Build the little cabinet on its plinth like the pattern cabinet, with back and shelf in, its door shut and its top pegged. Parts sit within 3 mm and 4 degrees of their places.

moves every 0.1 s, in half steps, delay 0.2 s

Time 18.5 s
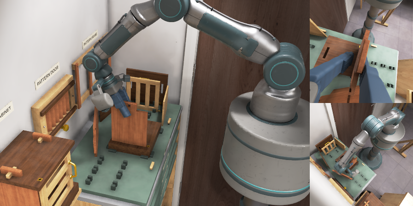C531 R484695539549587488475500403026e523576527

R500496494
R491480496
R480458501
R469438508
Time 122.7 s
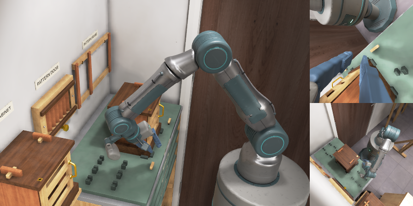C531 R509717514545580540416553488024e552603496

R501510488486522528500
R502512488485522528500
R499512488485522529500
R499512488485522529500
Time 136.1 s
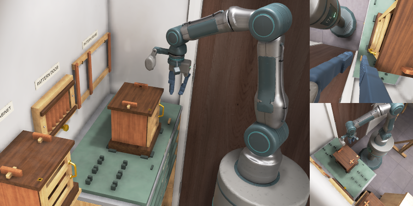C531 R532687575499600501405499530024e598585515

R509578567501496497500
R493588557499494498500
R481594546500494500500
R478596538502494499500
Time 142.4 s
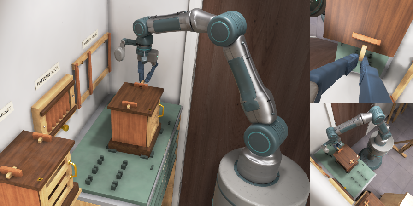C531 R498686595500600500403500525009e570599536

R501498496
R501500496501500504500
R501500496503500503500
R501498496503500503500
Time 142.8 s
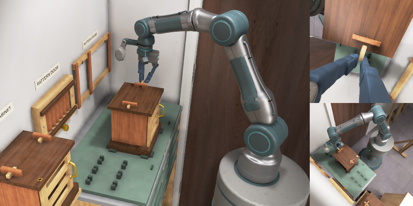C531 R497686594497600501403497525009e571598535

R500496494501500504500
R500498494501500504500
R500498494
R500498492
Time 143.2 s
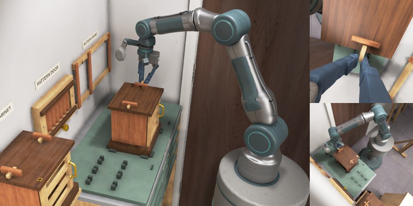C531 R497686593494600502403494525009e573597534

R499498490
R499498488
R499498490
hold
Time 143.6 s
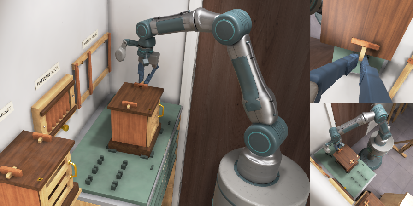C531 R497686592494600502403493525009e573597533

hold
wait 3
R504498499
hold
hold
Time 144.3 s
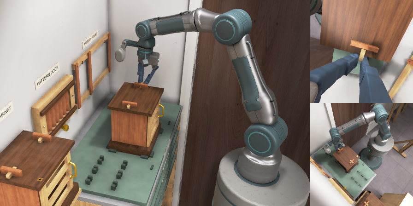C531 R497686591494600502403493525009e573596533

hold
R501496498500500502510
R501496498500500502508
hold
hold
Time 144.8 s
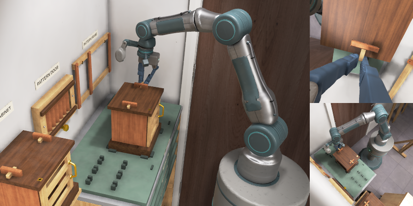C531 R497686591493600502403493525009e574596532

hold
R498498500
R500498508
R505498521
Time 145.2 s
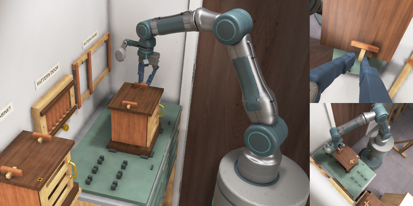C531 R497686591493600503403492525017e574596532

R510496524500500498500
R510496516
R511492503499500494500
R519486493498500490500
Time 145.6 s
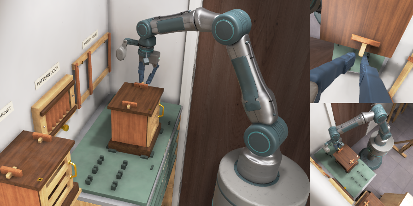C531 R497686595493600502403493525017e573597534

R518486491498500490500
hold
hold
hold
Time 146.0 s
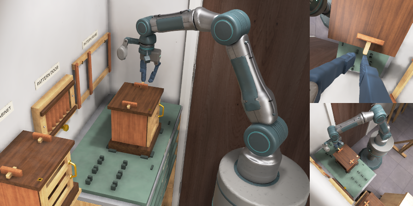C531 R500684595499600501403499525017e573597535

hold
hold
R502498493
R501498489
R498496486
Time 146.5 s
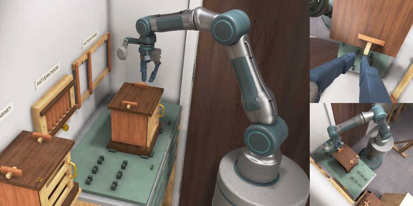C531 R500684594499600500403499525017e572597535

R498498486
R499498488
R499498488
R499498488
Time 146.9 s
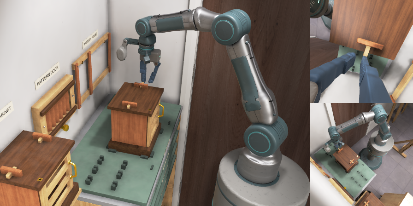C531 R500684592499600501403499525017e573597534

R499498488
R499496490
R499496490
R502498491
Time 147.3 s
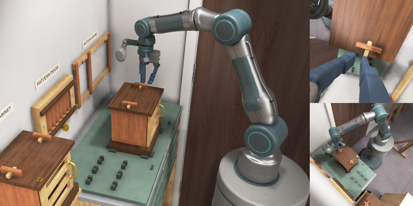C531 R499684590499600501403499525017e573596533

hold
hold
hold
R503474505498500500528
R507450511499500502500
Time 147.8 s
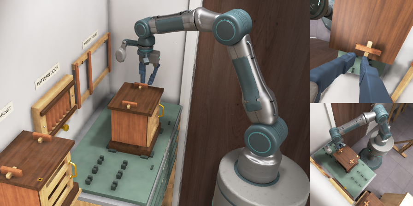C531 R499684589499600500403499525017e573596532

R518438506501498512500
R532444494503498522500
R543464481503498530500
R546486470503496536500
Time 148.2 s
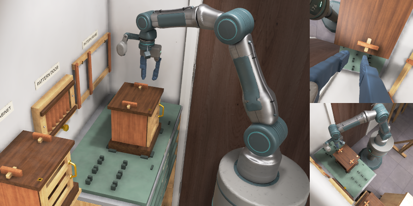C531 R500676590496600500403496524044e576594531

R549498465503496538500
R556496465505498538500
R562486464504498538500
R564480464504496538500
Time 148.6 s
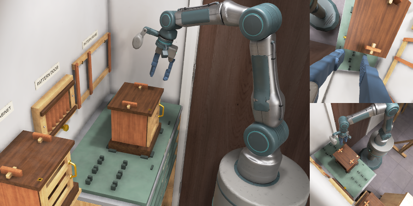C531 R510672585471596502407471522045e595586519

R557482468504496538500
R546490473503496534500
R531494480501496526500
R520496486501496518500
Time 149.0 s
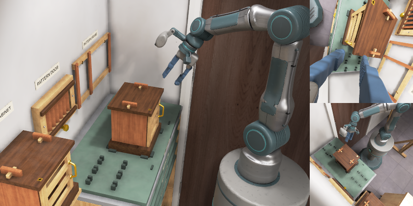C531 R522669578445583505418445518045e612583503

R511496492502498510500
hold
hold
hold
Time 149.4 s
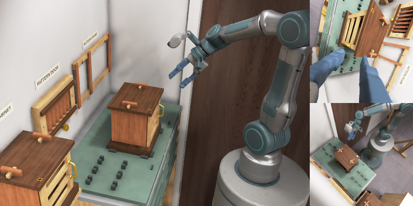C531 R527668575433574505427433516045e615583497

hold
hold
hold
hold
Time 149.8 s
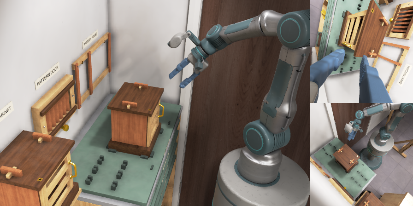C531 R527668575433574505427433516045e616583497

hold
hold
hold
hold
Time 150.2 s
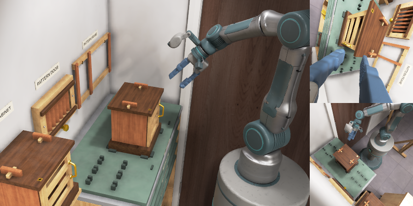C531 R527668575433574505427434516045e616583497

hold
hold
hold
hold
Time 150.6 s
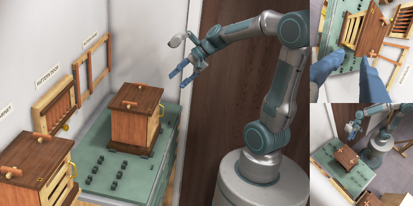C531 R527668575433574505427434516045e616583497

done
